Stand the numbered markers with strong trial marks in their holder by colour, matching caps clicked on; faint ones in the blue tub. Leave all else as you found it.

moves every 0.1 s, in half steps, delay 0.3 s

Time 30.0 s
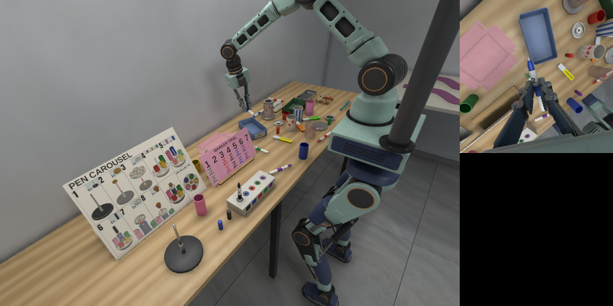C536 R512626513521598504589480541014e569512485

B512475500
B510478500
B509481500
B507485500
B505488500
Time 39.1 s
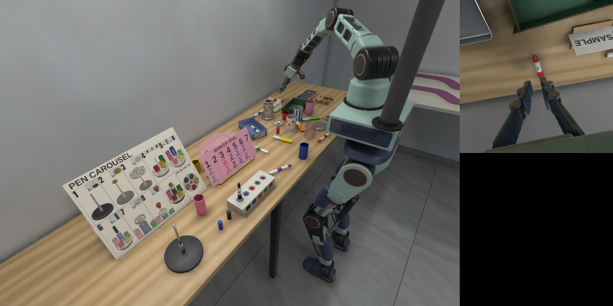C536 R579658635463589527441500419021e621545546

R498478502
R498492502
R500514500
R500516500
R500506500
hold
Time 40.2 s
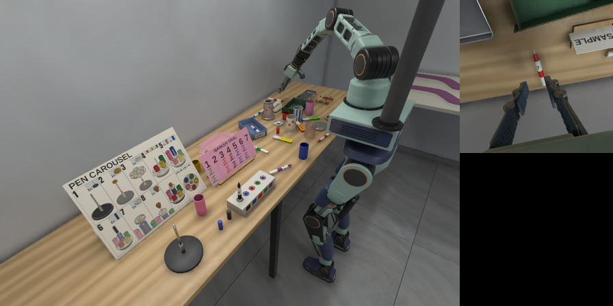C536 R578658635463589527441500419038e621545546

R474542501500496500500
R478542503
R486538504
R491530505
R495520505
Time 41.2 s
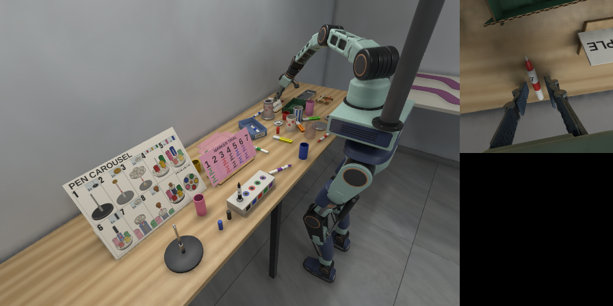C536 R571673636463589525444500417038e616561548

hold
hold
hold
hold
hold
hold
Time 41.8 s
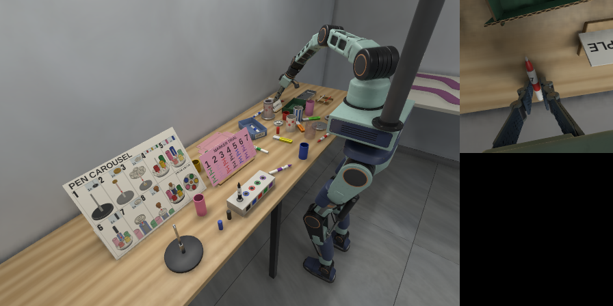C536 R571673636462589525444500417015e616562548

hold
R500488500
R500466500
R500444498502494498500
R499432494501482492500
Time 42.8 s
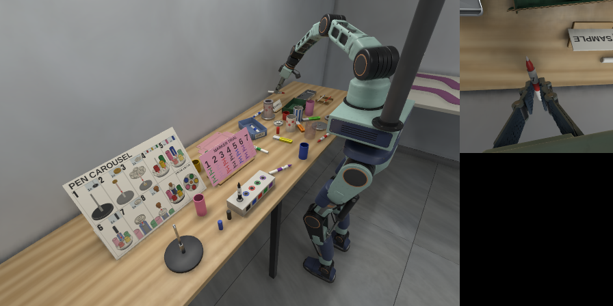C536 R570657635465591521457504410014e615551547

R487440476500464488500
R481448466501464490500
R477454459499464490500
R471464449499462490500
R471474445499462490500
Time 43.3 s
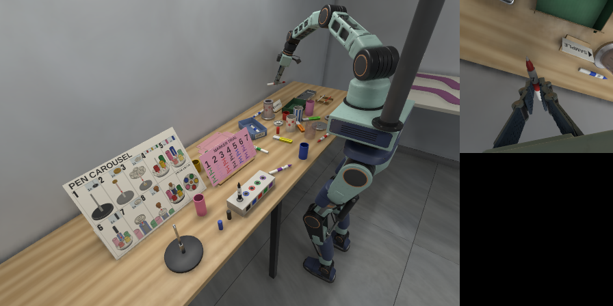C536 R568640631470595512490510401014e613541544

R468480444497464490500
R468486442497464492500
R466490440497462494500
R466494440497462494500
R466496442495464495500
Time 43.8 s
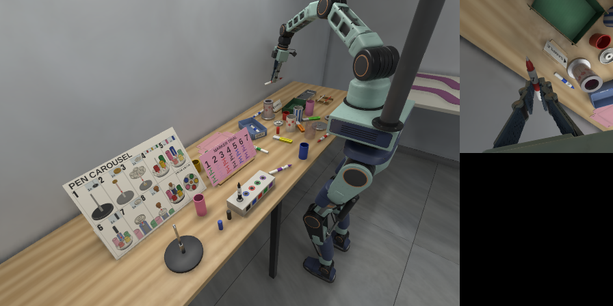C536 R560631617476597502525509404014e608531540

R468500440495464495500
R466498440496462497500e489490491
R466500440496462497500e489492493
R468502442494462497500e487496494
R466502442494462499500
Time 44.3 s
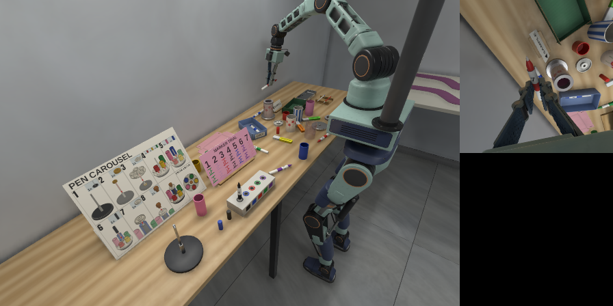C536 R551630600482598493557504418014e604526536

R466504440494464499500
R466506440494464499500
R468508440492462501500
R468510440492462501500
R466512442492464503500
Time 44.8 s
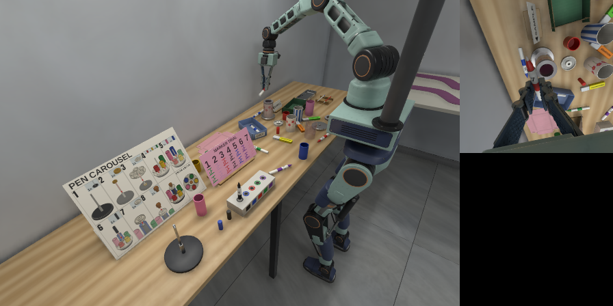C536 R542631584488598483582500443014e600524534

R466514442492464503500
R468518442490464503500
R468522444490464503500
R469524446491464505500e483526506
R469528446491464505500e483530508
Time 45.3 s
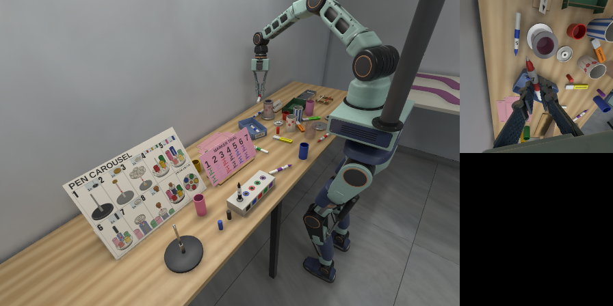C536 R534634568494596473597499475014e594525532

R471530447489464507500
R471536447489464507500
R472538451489464507500
R472538451489466507500
R474540453489466509500
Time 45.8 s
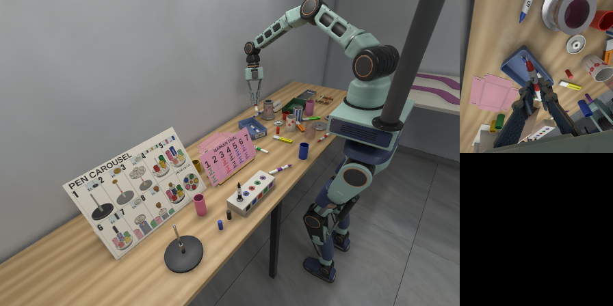C536 R525641553500593463600503509014e589532534

R476542457489468509500
R482538468491474509500
R492534485495484505500
R500522498496494502500
R500510500
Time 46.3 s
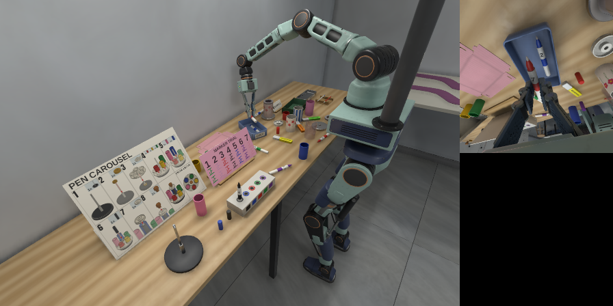C536 R518652540506589455591513539014e581544534

hold
R500498500502500500500
hold
hold
R498510500
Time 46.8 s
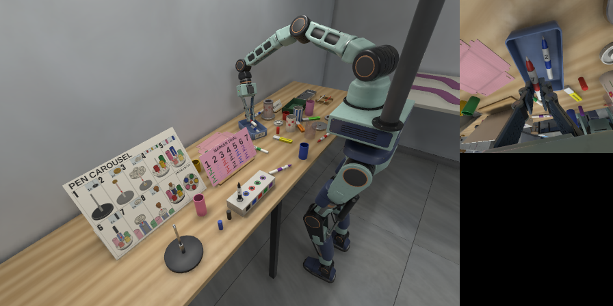C536 R518656539507588453589516543014e579550535

R496520501
R498532498498498500500
R500540498
R498544500500500500500
R498542500
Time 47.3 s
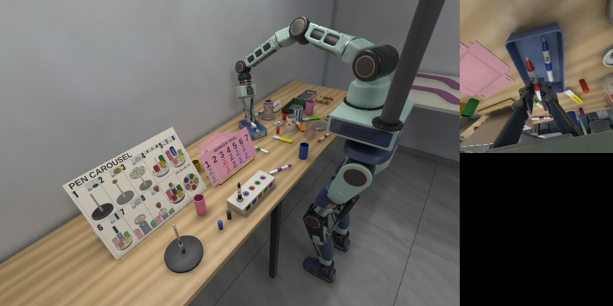C536 R517659539507588454589515543014e579551535

R500534500
R500528500
R500518500
R500512500
hold
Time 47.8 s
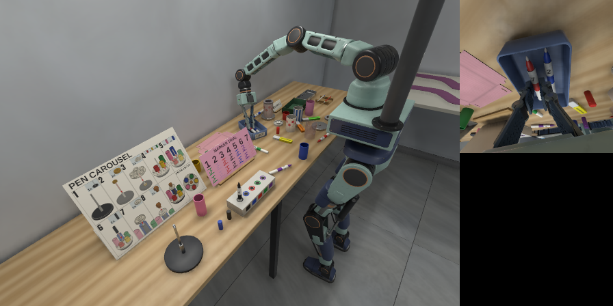C536 R517669539507588453589516544014e576559535

hold
hold
R500500500500500500510
R500500500500500500508
hold
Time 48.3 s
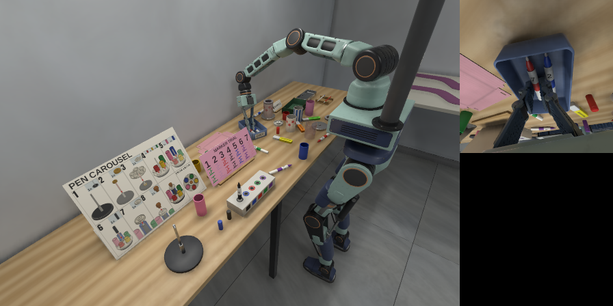C536 R517672539507588453589516543014e576562535

hold
R500488500
R500466500
R500450502502496500500e510466503
R501448508504486503500
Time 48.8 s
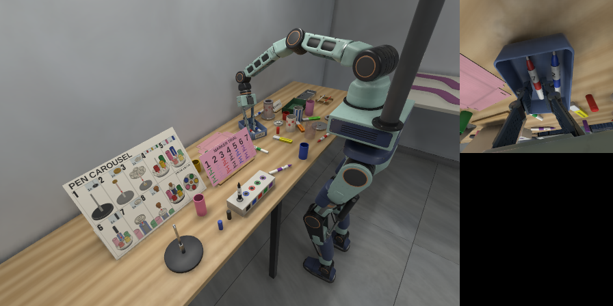C536 R517672539507588453589516544022e576562535

R502456512507478507500
R502468516511472507500
R502480518513468506500
R502486518511466507500
R503486522511464507500
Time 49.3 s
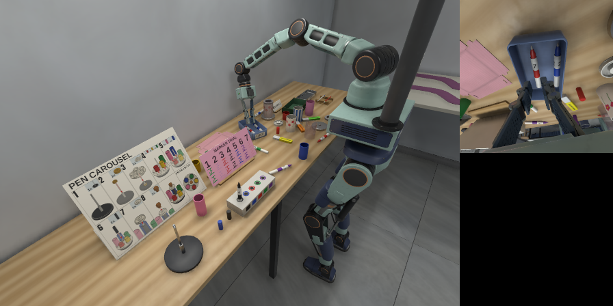C536 R518660541509590459582516554022e578552535

R503488522511464505500
R501490524513466504500
R501492526512466502500
R503494524510466503500
R503496524510464501500
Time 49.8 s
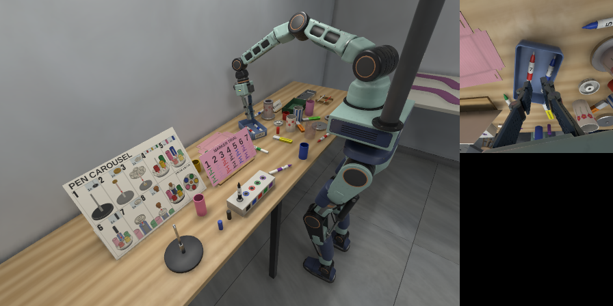C536 R518656547515595473559513579022e577546532

R505496526510464499500
R503496526510464499500
R503498526508466499500
R503498524508466497500
R503500526509464495500
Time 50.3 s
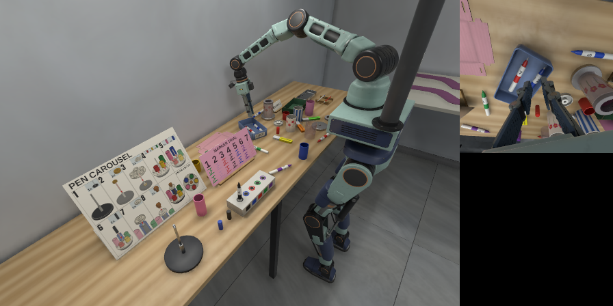C536 R519654554520597488530505595022e575543530

R501500524509464495500e493500495
R503498526507466493500
R504498528507466493500
R503500526507464491500
R503500524507464489500
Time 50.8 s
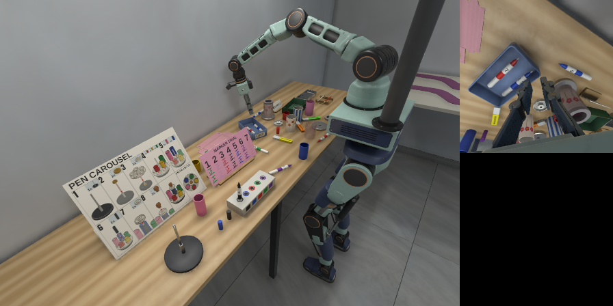C536 R520654560525597503497497600022e573542528

R503500526507466489500
R503500526507466489500
R503500524506466487500
R503500524506466487500
R503502526506468485500
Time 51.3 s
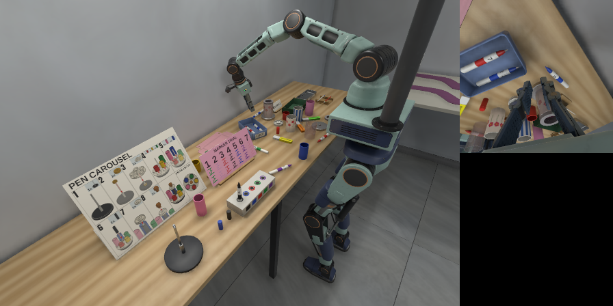C536 R521654568530594518465493593022e570543526

R503502526506468483500
R501506522504468483500
R502512516504470483500
R501516510504476487500e490516497
R501518504503484492500
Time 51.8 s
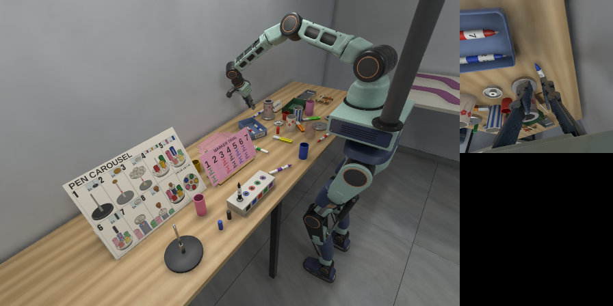C536 R522655574535588533437496577022e566545524

R500514502
R500506500
R500502500500500500500
hold
hold
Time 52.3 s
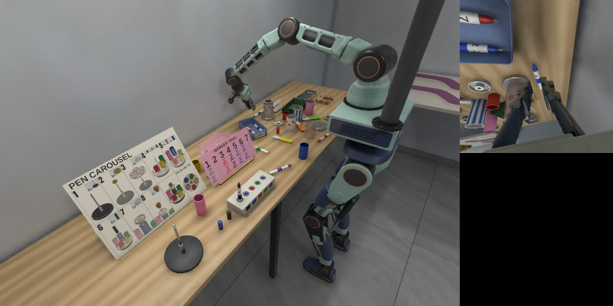C536 R522658576536584541425500566022e564548523

R504508503
R509518509
R514530518
R517538522
R517542522
R516542518
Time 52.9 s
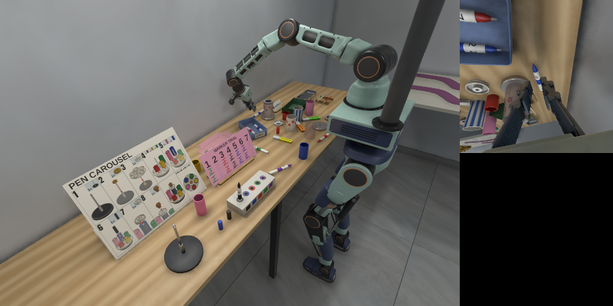C536 R523661577536584540425500566022e564549523

R512536515502500500500
R507530509
R502522504
R502512504
hold
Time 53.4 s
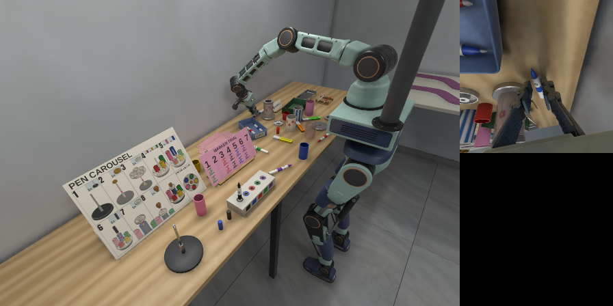C536 R527672583537584541425500567022e564557525

hold
R500502500500500500479
hold
hold
hold
hold
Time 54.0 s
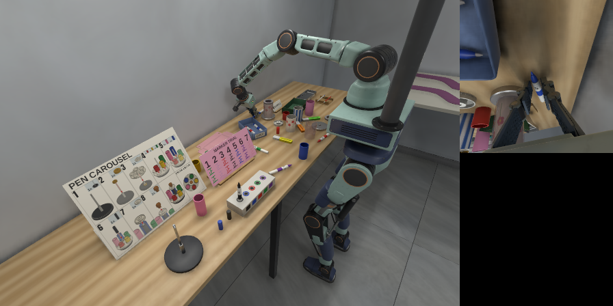C536 R528674583537584541425500566021e564560525

hold
R500498500
R500478500
R498452498498500502500
R485424494497504510500e523436507
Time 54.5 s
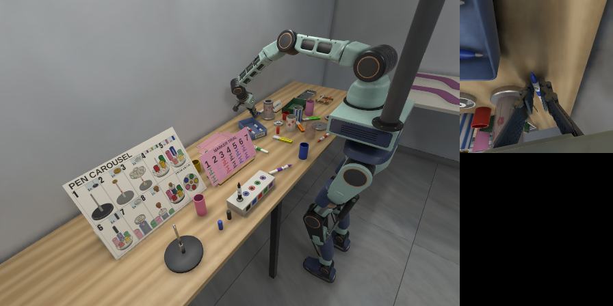C536 R528674583537584541425500566014e564560525

R472408485495510521500e533420508
R463402481493512527500e539416505
R456404475492512529500e540420501
R454408472492512529500e540430499
R454410470490514530500
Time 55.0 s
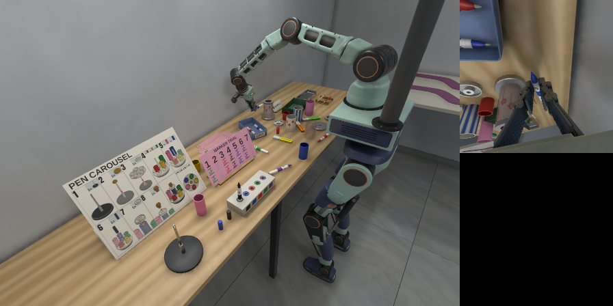C536 R525659581531587539427495569014e569546526

R455414462490514530500
R455418449490514530500
R457430433488514530500
R461442420488514530500
R468456411485514528500
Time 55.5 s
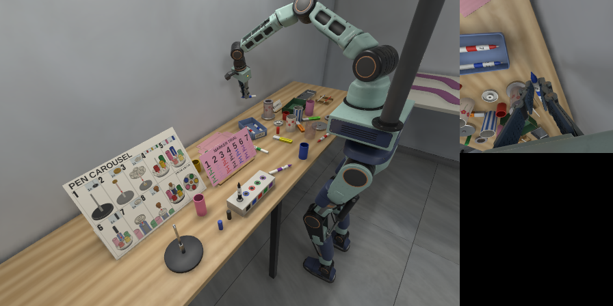C536 R512634573509595529440482578014e579527525

R471466403485514528500e538454481
R474478396484512528500
R480486394483512526500
R482492393483514526500
R482496391483514526500
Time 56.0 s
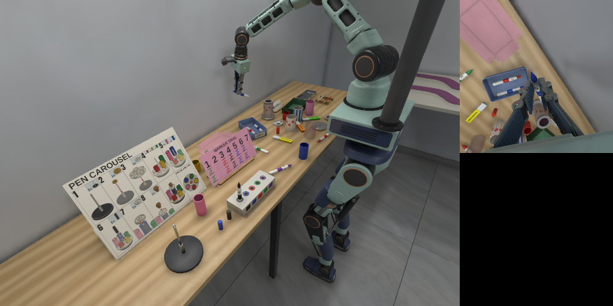C536 R502619551485597519457477587014e589511519

R484496391481512527500
R484496393481512527500
R484496393479512527500
R484496393479512525500
R482494393479510525500
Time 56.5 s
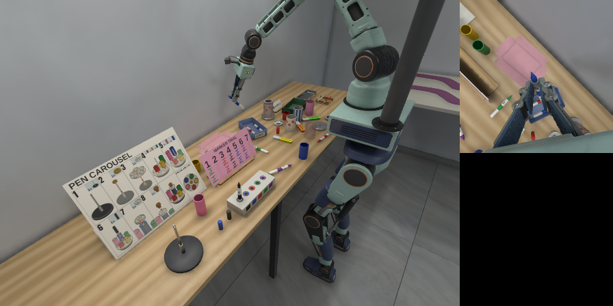C536 R498616522463592508473481595014e595500510

R482494391481510523500
R484494391482508520500
R484494391488506514500
R484494395493504507500
R484494393
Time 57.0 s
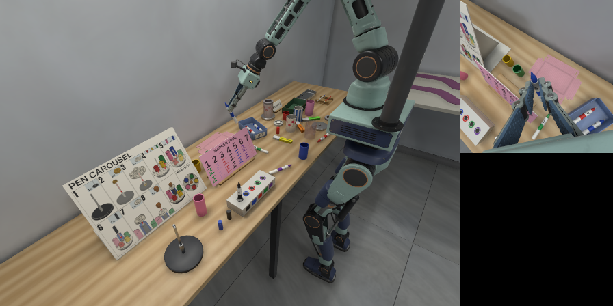C536 R493615493442582497487495599014e592492494

R484494391
R486496393
R490500388
R494504390
R502510391500498502500
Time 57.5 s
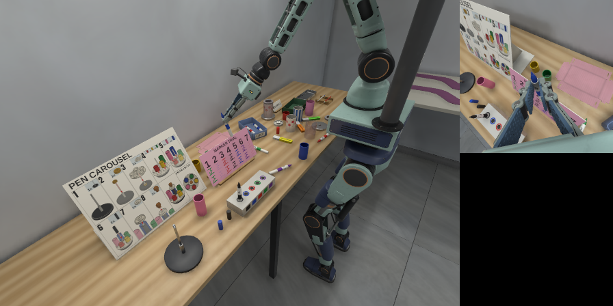C536 R490614464437577494491500600014e584488469

R510516390
R523526396
R534536403
R547548413
R555556424
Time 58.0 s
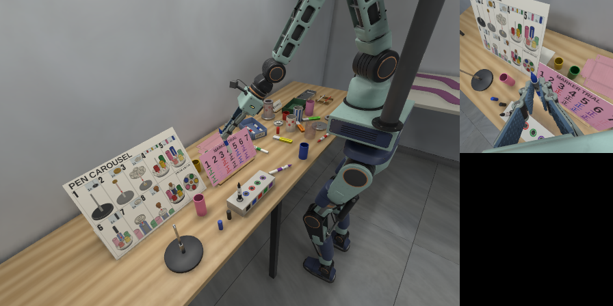C536 R489616435437577494490500600014e583489445

R552562435
R541564446
R522554465
R502540486
R494520499
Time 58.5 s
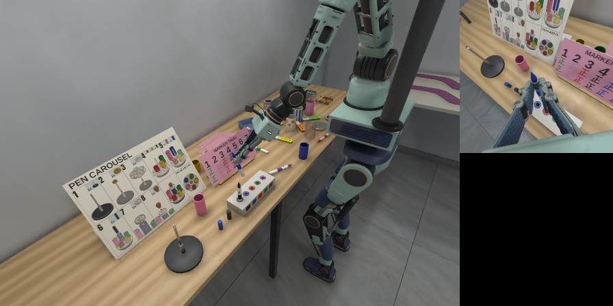C536 R501629413436577494490500600014e583496424

R496506501
hold
hold
hold
R500504500
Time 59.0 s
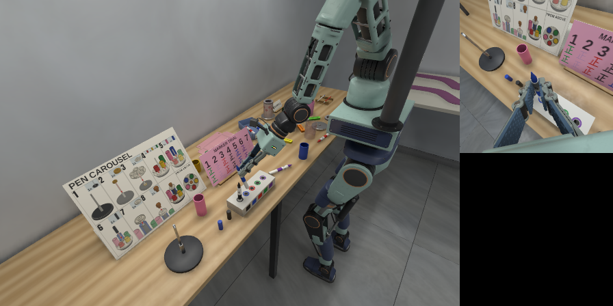C536 R503638409437577493490500600014e578502418

R500508500
R500512498
R500512498
R500512498
R500512500
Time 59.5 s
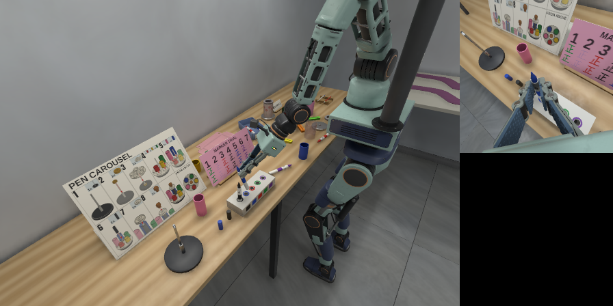C536 R503639408437577493490500599014e577502418

R498510500
R498510498e498508488
R498510498e498510486
R496510499e495508493
R494508499e492508497
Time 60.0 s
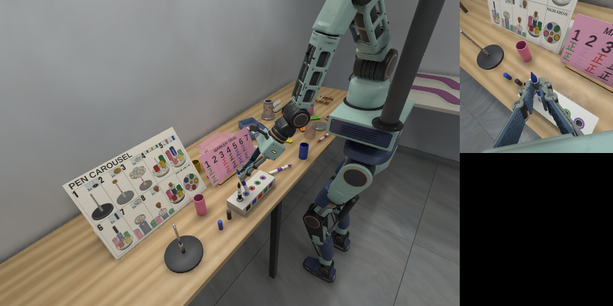C536 R503642408437577493490500599014e575505417

R492508499e492508499
R492508499e492508499
R494510499e492508497
R500508500501500504500e493508493
R506504499499500508500
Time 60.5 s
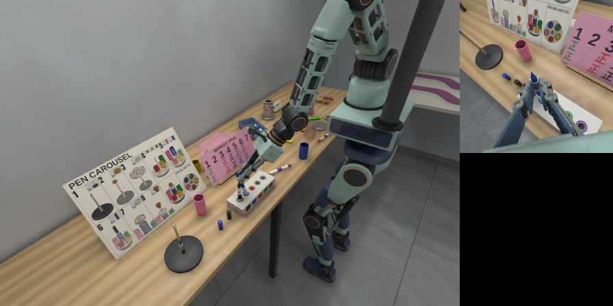C536 R502645408437577493490500599014e574507415

R510504501499500510500
R510504501499500510500
R510504501499500510500
R510504501499500510500
R510504501499500510500
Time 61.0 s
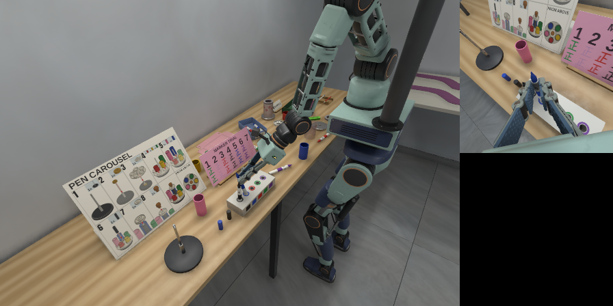C536 R503646408432573493490500599014e572510413

R510504501499500510500
R510504501499500508500
R510506501499500508500
R510506501499500508500
R510506501499500508500
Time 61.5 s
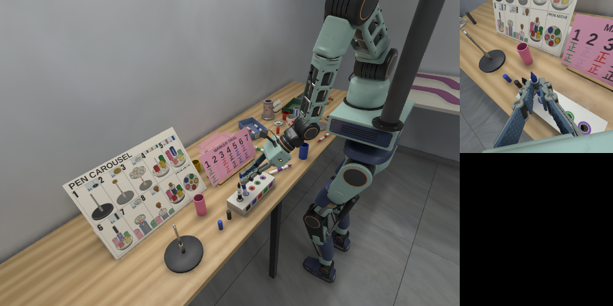C536 R505647408425566493490500599014e572514409

R508508501499500508500
R508510501499500506500
R506508499499500506500
R506508499
R504510499501500504500
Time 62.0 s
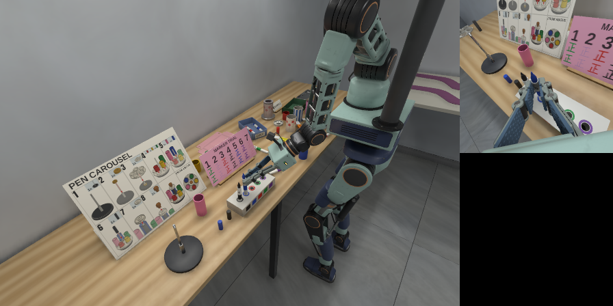C536 R508649408420559492490500599014e570520404

R504512499
R504512499498500502500
R502510500
R502512500
R500510500500500500500
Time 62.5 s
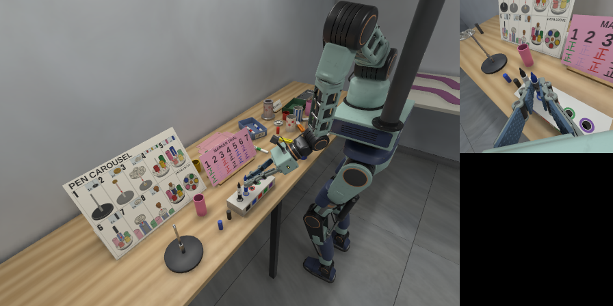C536 R509652408417556492490499600014e569525401

hold
hold
R500502500500500500510
hold
hold
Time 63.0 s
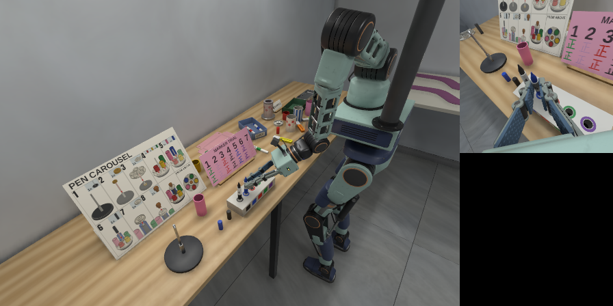C536 R509654408417555492490500600014e568528399

hold
R500498500
R514486502
R533470502
R532452498505496493500
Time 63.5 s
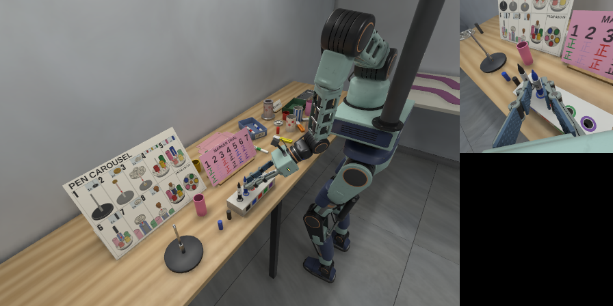C536 R509654408417555492490500600024e568529399

R519438489512492484500
R498438486519488477500
R479444480521486475500
R466452474521482473500
R458458469520480471500
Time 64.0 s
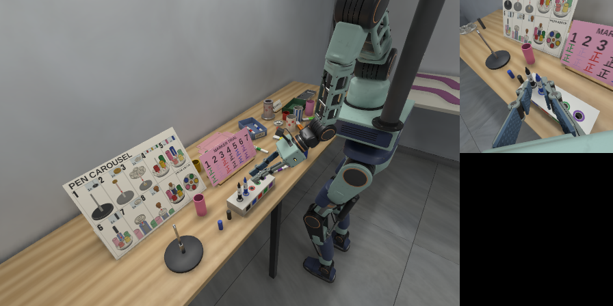C536 R514643407422562492486495599024e575515404

R453470468520480471500
R449480464518480471500
R449490462516480472500
R447496465516478472500
R447506465515478472500
